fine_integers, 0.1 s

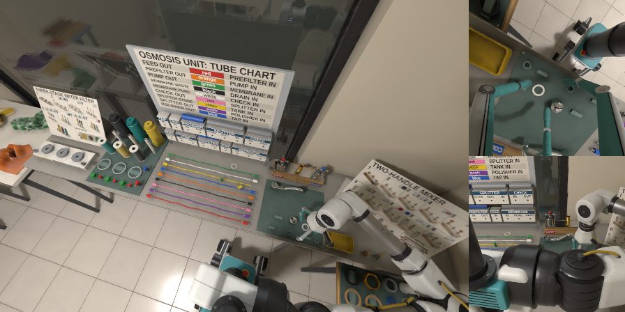R 358 -228 47, 0 2 -100, -8 100 2, 74, tips 0 -44 199, 39 23 200, -35 20 194. Base. Camera 97 15 974, 47 19 -86, 36 -93 -1
35757,-22848,4668,1335,-31351,-256,7354,0,-4389,19899,3942,2256,19951,-3472,2026,19444,0,0,0

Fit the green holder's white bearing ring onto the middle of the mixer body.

36800,-23476,3940,-433,-31405,-145,5350,0,-3175,17265,2859,1638,17482,-2542,1487,16855,-7,4,0
